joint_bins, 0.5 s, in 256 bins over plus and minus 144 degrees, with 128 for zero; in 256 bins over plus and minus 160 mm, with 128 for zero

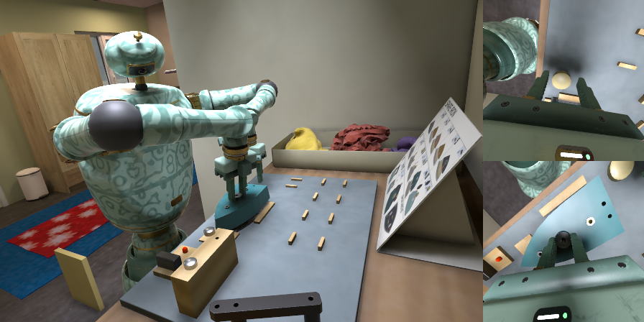R joints 115 22 -105 105 -99 90 -107, 442 -49 892, -16 6 -99, 37 93 0, 29. L joints 109 39 -103 128 117 -96 27, 396 133 862, 0 0 -100, 100 -1 0, 54. Torso joints 226. Base. Camera 824 -659 1226, -48 82 -31, 88 46 -13

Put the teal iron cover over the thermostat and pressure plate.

127 128 127 128 127 127 129 47 128 128 128 128 128 128 128 126 128 128 128 128
